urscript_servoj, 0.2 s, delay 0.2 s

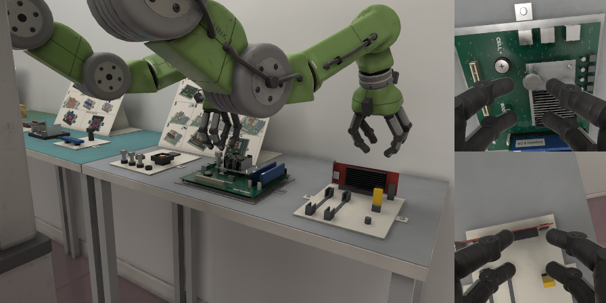R joints 18 -14 58 68 150 105 -130, 569 -337 1020, 42 -7 -90, -17 -99 0, 30, tips 18 -23 147, 18 23 147, -18 23 147, -18 -23 147. L joints -17 2 41 67 131 139 -42, 509 49 977, -1 -7 -100, 99 -11 0, 29, tips 18 22 147, 18 -23 146, -18 -20 146, -18 20 146. Torso joints 841. Base. Camera -232 -488 1192, 79 56 -25, 58 -82 1
servoj([0.3059, -0.2444, 1.0176, 1.1791, 2.6226, 1.8314, -2.2738]) # right
rq_move(195) # right
set_thumb([0.018, -0.023, 0.147]) # right
set_index([0.018, 0.023, 0.147]) # right
set_middle([-0.018, 0.023, 0.147]) # right
set_ring([-0.018, -0.023, 0.147]) # right
servoj([-0.2961, 0.0365, 0.7123, 1.1649, 2.2793, 2.4325, -0.7269]) # left
rq_move(197) # left
set_thumb([0.018, 0.022, 0.147]) # left
set_index([0.018, -0.023, 0.146]) # left
set_middle([-0.018, -0.020, 0.146]) # left
set_ring([-0.018, 0.020, 0.146]) # left
set_torso([0.841])
set_base([0.000, 0.000, 0.0000])

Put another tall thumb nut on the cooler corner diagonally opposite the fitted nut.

set_thumb([0.018, -0.023, 0.146]) # right
set_index([0.018, 0.024, 0.147]) # right
set_middle([-0.018, 0.024, 0.147]) # right
set_ring([-0.018, -0.024, 0.147]) # right
servoj([-0.0921, -0.2166, 0.9048, 1.2757, 2.1828, 2.5632, -0.9759]) # left
rq_move(196) # left
set_middle([-0.018, -0.022, 0.146]) # left
set_ring([-0.018, 0.023, 0.147]) # left
set_base([0.000, 0.000, 0.0002])
